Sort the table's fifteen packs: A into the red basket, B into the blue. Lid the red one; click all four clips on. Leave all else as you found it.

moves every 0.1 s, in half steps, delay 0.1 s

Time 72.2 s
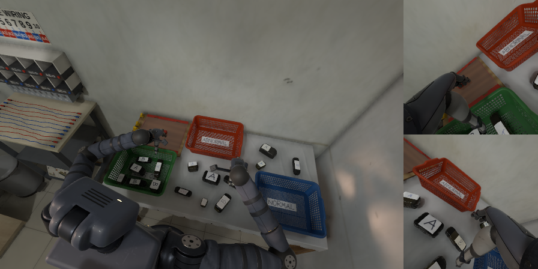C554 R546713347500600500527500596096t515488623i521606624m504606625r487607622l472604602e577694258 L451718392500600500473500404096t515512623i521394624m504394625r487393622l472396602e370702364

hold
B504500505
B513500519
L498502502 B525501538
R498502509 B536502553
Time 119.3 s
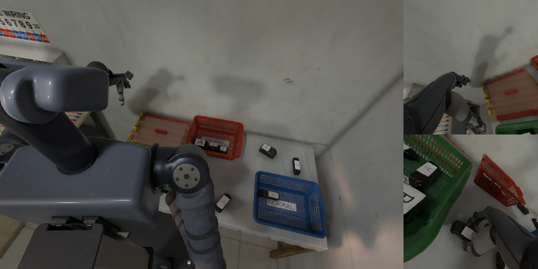C554 R483752338500600500535500594030t515522624i524567625m507568625r490540565l479539559e514672251 L417652418500600500500500400096t515512623i521394624m504394625r487393622l472396602e347636369

Rm499492497r500500497l501500497
Rm500491497r500500497
R500496500t501517496r500500497l500500498
R500478500r500500497l500500498
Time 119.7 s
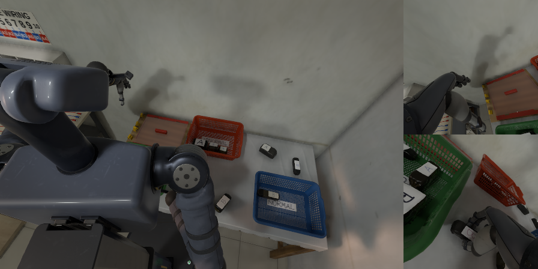C554 R483752338500600500535500594029t515523624i524567626m506567625r490540561l479539556e514672251 L417652418500600500500500400096t515512623i521394624m504394625r487393622l472396602e347636369

R500456500
R500436500r500501497l500501498
R500420498e516484487
R500404500
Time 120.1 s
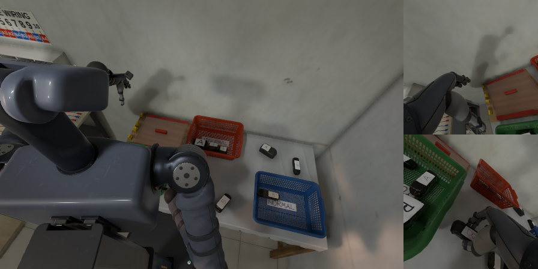C554 R483742338500600500535500594029t515523624i524567626m507567625r490540558l479540553e514670248 L417652418500600500500500400096t515512623i521394624m504394625r487393622l472396602e347636369

R504396501500498500500r500501499l500501498
R529406500
R559426498498496500500
R587456499r499501499l500501500e590456502
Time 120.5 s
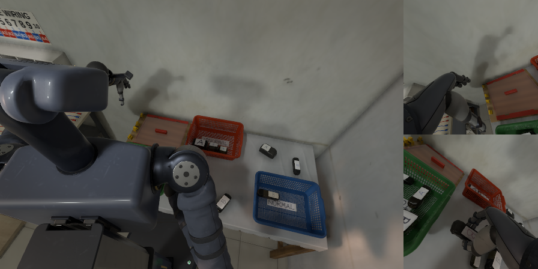C554 R487721338500600500534500594029t515523624i524567626m507567625r490541557l478541551e519666245 L417652418500600500500500400096t515512623i521394624m504394625r487393622l472396602e347636369

R604482500500498500500e605440506
R612496500500498500500
R612500498500496498500
R610500499
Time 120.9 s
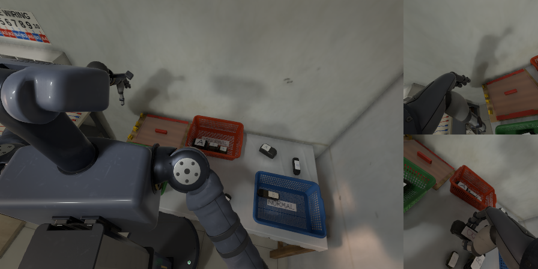C554 R510717338499600499532501595029t515523624i524567626m507567625r490542556l478542551e540653246 L417652418500600500500500400096t515512623i521394624m504394625r487393622l472396602e347636369

R606500499500498500500e539430490
R598500499500498500500e467474456
R591498494502498498500e428506445
R589498488502498498500e435514458
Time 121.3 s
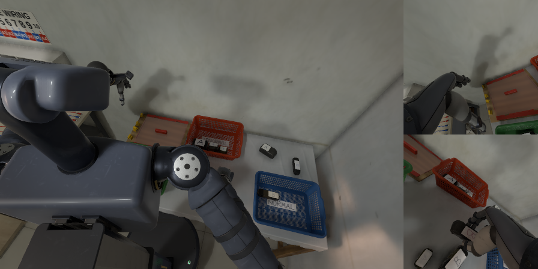C554 R532717338499600499530501595029t515523624i524567626m507567625r490542556l478542551e547640243 L417652419500600500500500400096t515512623i521394624m504394625r487393622l472396602e347636369

R599500484500496500500e458508474
R607500483500496500500e475504485
R609500476e484502491
R606500467502498498500e486502493
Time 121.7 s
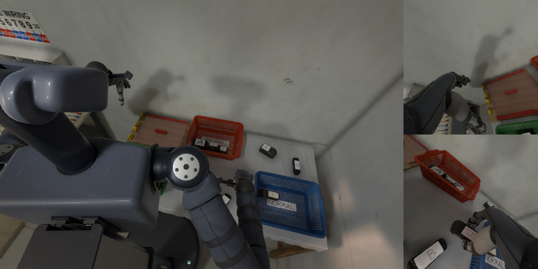C554 R554717334500600499527501596029t515523624i524567626m507567625r490542556l478542551e537642237 L417652418500600500500500400096t515512623i521394624m504394625r487393622l472396602e347636369

R599500456502496498500e489500494
R593498447e489502496
R592498439500498500500t502517496r500501499e483512497
R587508436498498500500e474534503
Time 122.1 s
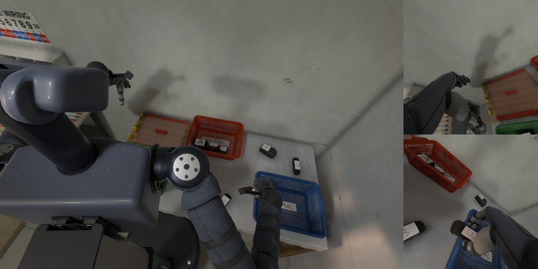C554 R575717324500600500526500597029t515523624i524567626m507567625r490542556l478542551e535641235 L417652418500600500500500400096t515512623i521394624m504394625r487393622l472396602e347636369

R581526437500496498500e471558518
R563550449500496498500e468580533
R533580471e472584546
R510596490498498500500e485568546
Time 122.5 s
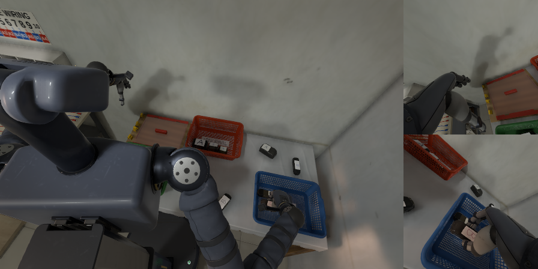C554 R591725312500600500524500597029t516523624i524567626m507567625r490543556l478542551e529653239 L417652418500600500500500400096t515512623i521394624m504394625r487393622l472396602e347636369

R502592500
R498580500500498498500
R498566500
R500552498
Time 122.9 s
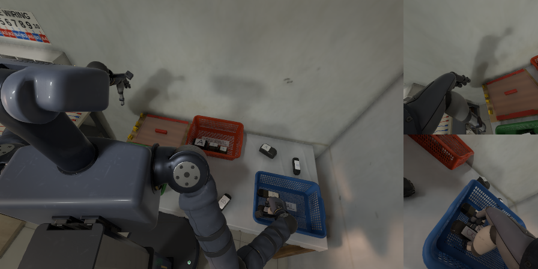C554 R591744311500600500523500597029t516523624i524567626m507567625r490543556l478542551e527665247 L417652418500600500500500400096t515512623i521394624m504394625r487393622l472396602e347636369

R500536500
R498522500
R500510500
hold
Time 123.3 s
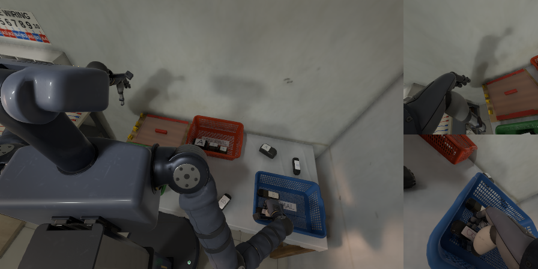C554 R591751311500600500523500597029t516523624i524567626m507567625r490543556l478542551e527668252 L417652418500600500500500400096t515512623i521394624m504394625r487393622l472396602e347636369

hold
hold
R500500500t501510498i499495498m499495498
Rt500501500i500499500m500499500
Rt500499500i500501500m500501500
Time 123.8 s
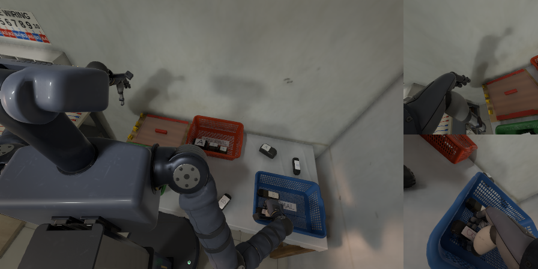C554 R591751311501600499523500597030t516522624i524567625m506567625r490543556l478542551e527669252 L417652418500600500500500400096t515512623i521394624m504394625r487393622l472396602e347636369

R500500500t500498500i500503500m500503500
Rt500497500i500504500m500504500
R500496500t500494500i500509500m500508500r500499502l500499501
R500478500t500486500i500516500m500515500r500498504l501498503
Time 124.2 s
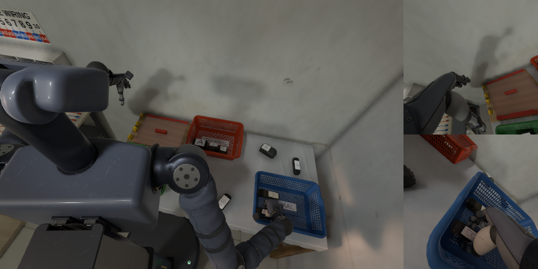C554 R591751311501600500523500597037t516519625i524571626m507571625r490543556l478542551e527669252 L417652418500600500500500400096t515512623i521394624m504394625r487393622l472396602e347636369

R500456500t500481500i500521500m500520500r500499503l501498506
R500434498500496500500t500487500r500499506l500499504
R496420499500490502500l500500502
R486412503500480502500m500503500r500500504l500500502
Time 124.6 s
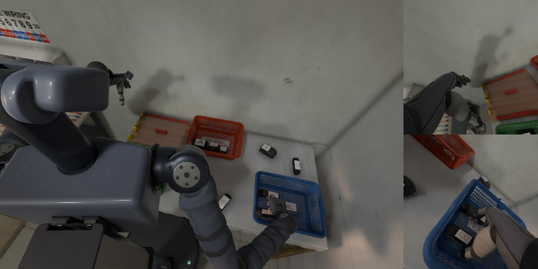C554 R591740311501600500521500598075t515501625i524592626m507591625r490541562l478540556e527665248 L417652418500600500500500400096t515512623i521394624m504394625r487393622l472396602e347636369

R471414508500468500500r500500502e505468475
R451432512500462500500r500500502e485494487
R435452513500462502500l501500501e471514498
R427472514500462502500l501500501e475510497
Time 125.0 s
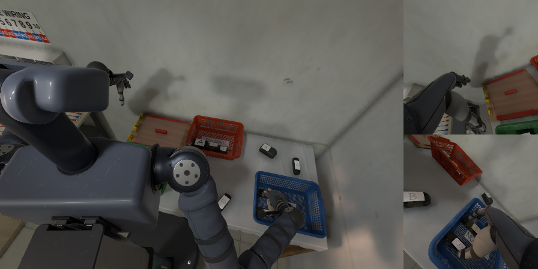C554 R583724313501600500498500600077t515501625i524593626m507593626r490541565l478540558e527659242 L417652418500600500500500400096t515512623i521394624m504394625r487393622l472396602e347636369

R425486515500462500500r500499501e486498493
R423494515500460500500l500499501e487500494
R423498515500462502500e478516504
R424500517500462502500e481516506
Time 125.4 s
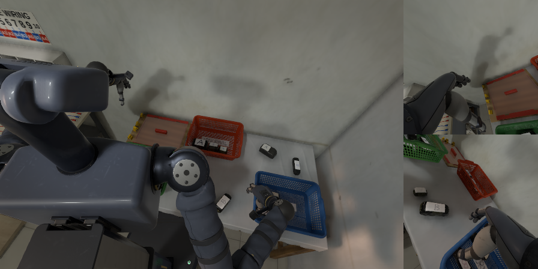C554 R567721316501600500469501595077t515501625i524593626m507593626r490540566l478539559e522660241 L417652418500600500500500400096t515512623i521394624m504394625r487393622l472396602e347636369

R424502517500462502500e490506502
R422506516498462502500
R420514516498462500500
R423530515500464500500
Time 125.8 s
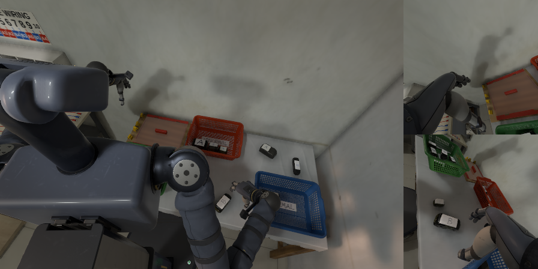C554 R550722320501600499444501583077t515501625i524593626m507593626r490540566l478539559e519662241 L417652418500600500500500400096t515512623i521394624m504394625r487393622l472396602e347636369

R431542514500468502500
R451550512500476502500
R471552508500484500500
R486546503
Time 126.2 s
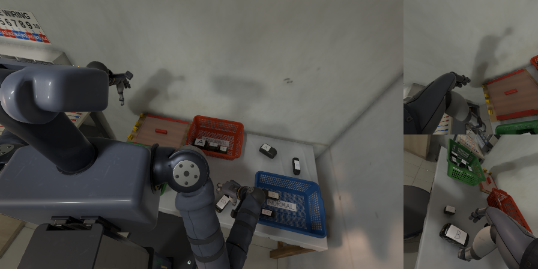C554 R537731323501600500427501569077t515501625i524593626m507593626r490540566l478539559e519664243 L417652418500600500500500400096t515512623i521394624m504394625r487393622l472396602e347636369

R496534501e503506505
R500518498e506498501
hold
R500500500
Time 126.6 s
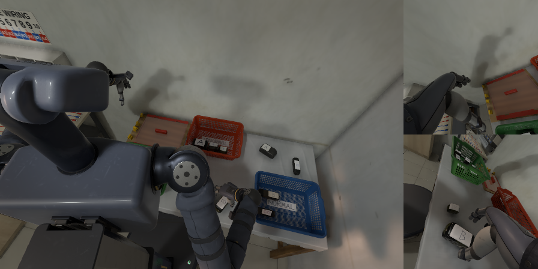C554 R536737323501600499426501568077t515501625i524593626m507593626r490540566l478539559e519665245 L417652418500600500500500400096t515512623i521394624m504394625r487393622l472396602e347636369

hold
hold
R502518500500498500500t500504500i500496500m500495500
R502536498
R502544498t500504500i500496500m500495500
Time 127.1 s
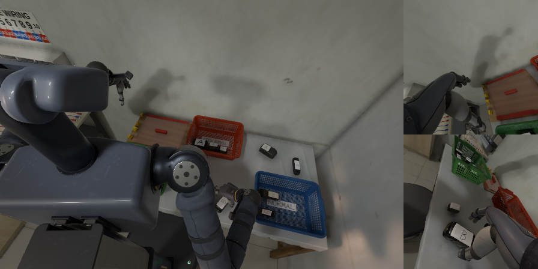C554 R537740323501600499426501567073t516503625i524591626m507590626r490540566l478539559e520666245 L417652418500600500500500400096t515512623i521394624m504394625r487393622l472396602e347636369

R500542500t499504500i500496500m500495500
R500534500t499504500i500496500m500495500
R500524500t500504500i500496500m500495500
R500514498t500504500i500496500m500495500
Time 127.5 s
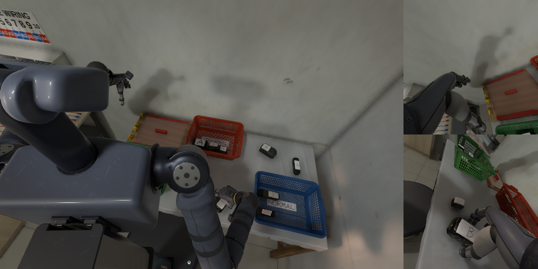C554 R537748322501600499426501567063t515507625i524586626m507584626r490540566l478539559e519668248 L417652418500600500500500400096t515512623i521394624m504394625r487393622l472396602e347636369

Rt500504500i500496500m500495500
Rt500504500i500496500m500495500
Rt500504500i500495500m500494500
Rt500504500i500495500m500494500
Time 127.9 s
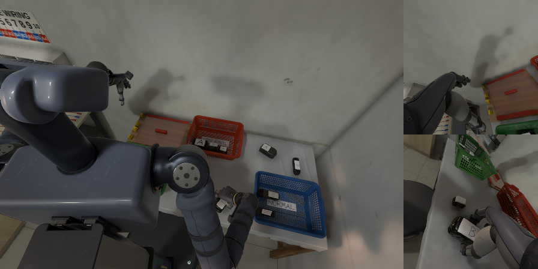C554 R537749322501600500426501567053t515512625i524581626m507578626r490540566l478539559e519669248 L417652418500600500500500400096t515512623i521394624m504394625r487393622l472396602e347636369

Rt500504500i500495500m500494500
Rt500504500i500494500m500494500
Rt500504500i500494500m500494500
Rt500499500i500494500m500499500
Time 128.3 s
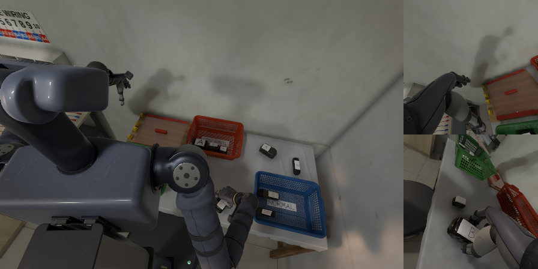C554 R537749322501600500426501567042t515516625i524574626m507572626r490540566l478539559e519669248 L417652418500600500500500400096t515512623i521394624m504394625r487393622l472396602e347636369

Ri500494500m500500499
R500500500t500504499i500498499m500496498
Rt501513498i499497499m500493498r500501498l501501499
Rt501520497i499494498m499491498r500500497l501501497
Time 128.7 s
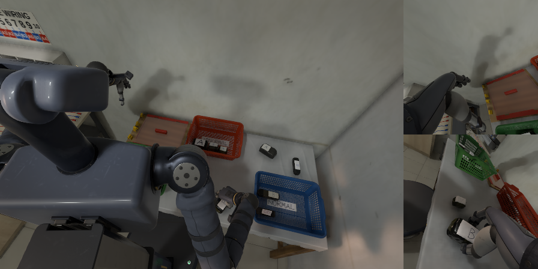C554 R537749322501600499426501567041t515515624i524571625m507570625r490540566l478539559e519669248 L417652418500600500500500400096t515512623i521394624m504394625r487393622l472396602e347636369

Rt501520496i499492498m499491497r500500497
R500496500t501519497m499490497r500500497l501500497
R500480500m500490497r500500497
R500458500r500500497l500500498
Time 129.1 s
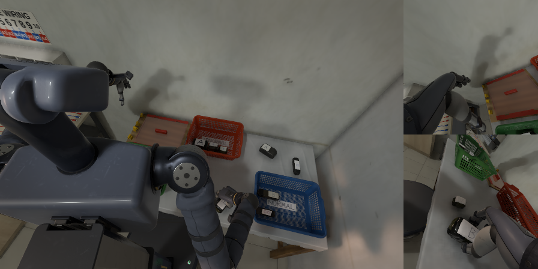C554 R537749322501600499426501567038t515517624i524571625m506570625r490540562l479540556e519669248 L417652418500600500500500400096t515512623i521394624m504394625r487393622l472396602e347636369

R500438500r500500497l500500498
R504424501500504500500
R522414500500514500500r500501497l500501498e501476475
R542412498500524500500
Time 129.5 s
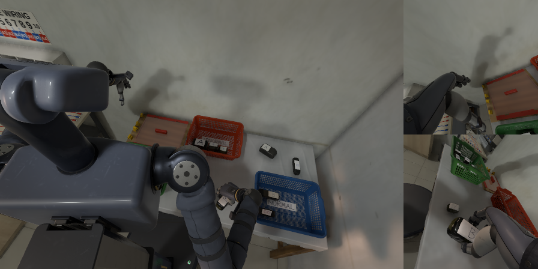C554 R538735322501600500427501569038t515517624i524571625m506570625r490540559l479540554e520664244 L417652418500600500500500400096t515512623i521394624m504394625r487393622l472396602e347636369

R565424497500530502500
R583442496500532500500r500501499l500501498
R597462495500534500500
R601476496500536500500
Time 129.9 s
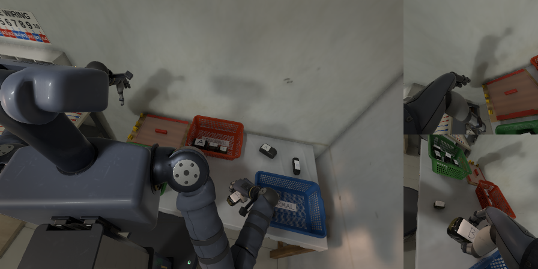C554 R553720322501600500444501583038t515517624i524571625m506570625r490541557l478541551e523660241 L417652418500600500500500400096t515512623i521394624m504394625r487393622l472396602e347636369

R602486498500536500500r499501499
R601494496500536498500
R601498496500538498500
R601500496500538498500
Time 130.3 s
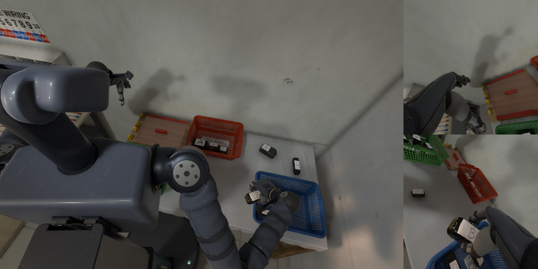C554 R575717321500600499469501595038t515517624i524570625m506570625r490542556l478542551e529660244 L417652418500600500500500400096t515512623i521394624m504394625r487393622l472396602e347636369

R601506496500536498500
R601512496500536498500
R601524496500536498500
R597536495498534498500
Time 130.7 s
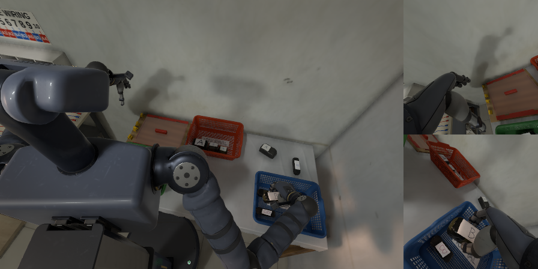C554 R597719320500600499496501600038t515517624i524570625m506570625r490542556l478542551e536662250 L417652418500600500500500400096t515512623i521394624m504394625r487393622l472396602e347636369

R583556496498532498500
R565572497500528498500
R540578498500522498500
R520576498500514498500
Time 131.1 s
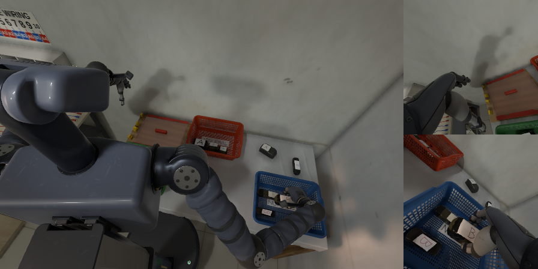C554 R613732319499600499519501598038t515517624i524570625m506570625r490542556l478542551e543665261 L417652418500600500500500400096t515512623i521394624m504394625r487393622l472396602e347636369

R506568499
R500554500
R498538500
R498526500
